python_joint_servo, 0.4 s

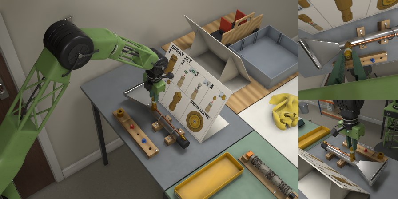R joints -4 40 94 0 46 4, 896 64 962, -1 0 -100, 0 -100 0, 22. Torso joints 611. Base. Camera 242 -821 2232, 38 53 -76, 81 -58 0
arm.servo_j([-0.075, 0.694, 1.649, 0.006, 0.804, 0.076])
arm.gripper.move(0.022)
torso.move(0.611)
base.move(0.000, 0.000, 0.000)

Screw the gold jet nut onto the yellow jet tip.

arm.servo_j([-0.111, 0.631, 1.720, 0.000, 0.791, -0.080])
arm.gripper.move(0.048)
